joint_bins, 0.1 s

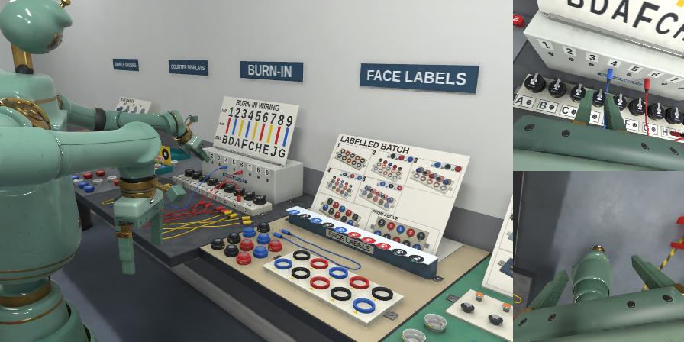R joints 60 98 -58 143 -122 98 -132, 284 -369 157, -1 0 -100, -54 -84 0, 110. L joints 62 60 -59 103 60 -85 89, 599 400 134, 62 25 -75, 37 -93 0, 21. Torso joints 304. Base. Camera 228 -1131 528, 34 90 -28, 93 -36 -1

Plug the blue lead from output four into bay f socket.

128 128 128 128 128 128 128 255 121 144 130 146 134 128 136 48 128 128 128 128
